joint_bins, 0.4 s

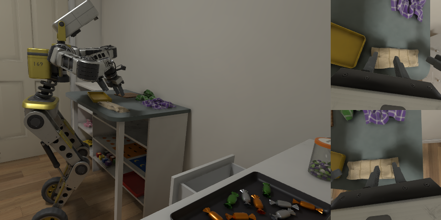R joints 71 65 -76 142 62 -68 46, 369 -137 911, 43 35 -83, 56 -83 -6, 35. L joints 99 8 -102 140 62 -101 149, 293 23 911, 57 1 -82, 24 -96 16, 45. Torso joints 355. Base. Camera 191 -1490 1142, 32 92 -23, 95 -31 7

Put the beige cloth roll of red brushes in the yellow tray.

152 116 135 105 173 99 82 93 139 155 149 123 165 147 58 139 128 128 128 128
